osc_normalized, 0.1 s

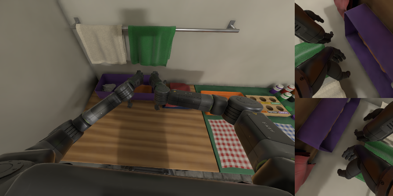R 576 -35 960, 80 -49 -35, 49 87 -10, 45, tips 15 17 124, 21 77 125, 4 77 125, -13 77 122, -28 79 109. L 576 144 960, 80 49 -35, -48 87 10, 45, tips 15 -17 125, 21 -77 125, 4 -77 125, -12 -78 122, -28 -79 109. Base. Head 5 52. Camera 74 7 1418, 60 5 -80, 9 -100 0

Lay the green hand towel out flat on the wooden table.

[0.003, -0.005, 0.007, -0.095, -0.039, 0.037, 0.06, 0.000, 0.000, 0.000, 0.000, 0.000, 0.000, 0.000, 0.000, 0.000, 0.000, 0.000, 0.000, 0.000, 0.000, 0.000, 0.003, -0.005, 0.006, 0.098, -0.035, -0.035, 0.07, 0.000, 0.000, 0.000, 0.000, 0.000, 0.000, 0.000, 0.000, 0.000, 0.000, 0.000, 0.000, 0.000, 0.000, 0.000, 0.000, 0.000, 0.000, 0.000, 0.000]
